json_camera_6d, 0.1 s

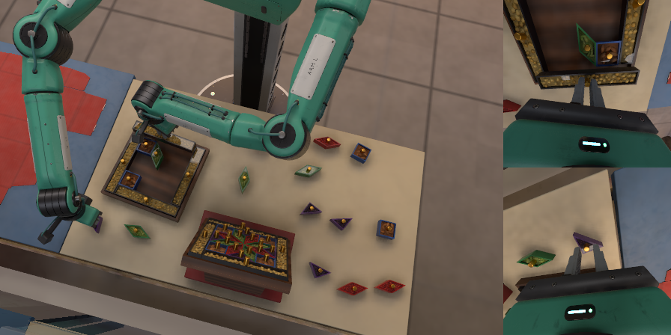R -468 149 1073, -5 33 94, -93 -35 8, 24. L -273 -107 1141, -6 33 94, -82 -55 14, 11. Base. Camera 1139, 5 -33 -94
{"right": {"position": [-0.468, 0.149, 1.073], "rotation": [-0.357, 0.874, -0.330, -0.933, -0.352, 0.076], "gripper": 0.024}, "left": {"position": [-0.273, -0.107, 1.141], "rotation": [-0.562, 0.769, -0.304, -0.825, -0.548, 0.140], "gripper": 0.011}, "base": [0.000, 0.000, 0.000]}

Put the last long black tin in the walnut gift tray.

{"right": {"position": [-0.468, 0.150, 1.075], "rotation": [-0.357, 0.874, -0.330, -0.933, -0.352, 0.075], "gripper": 0.024}, "left": {"position": [-0.274, -0.106, 1.146], "rotation": [-0.562, 0.769, -0.305, -0.825, -0.548, 0.139], "gripper": 0.000}, "base": [0.000, 0.000, 0.000]}
